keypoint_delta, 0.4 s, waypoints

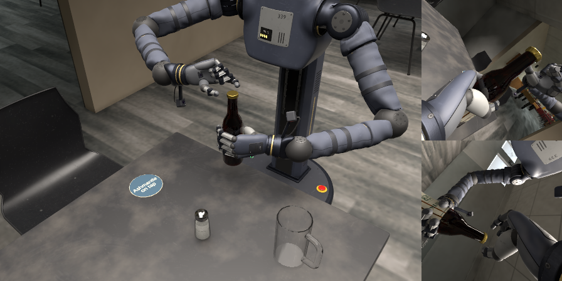R 27 513 930, 45 -7 -89, 88 -14 45, 32, tips 15 14 124, 15 79 126, 6 44 75, -10 40 66, -22 39 60. L 22 640 929, -63 1 78, 78 5 63, 15, tips 16 -28 122, 21 -64 123, 4 -53 124, -12 -58 121, -28 -74 108. Camera 787, -2 59 80, 100 3 0

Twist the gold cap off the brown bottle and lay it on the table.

R482495523502555506491534494t500500500m500500500r500500500l500500500 L476523500489500490513501509t504469488i500510498m500502499r500501499l500503500
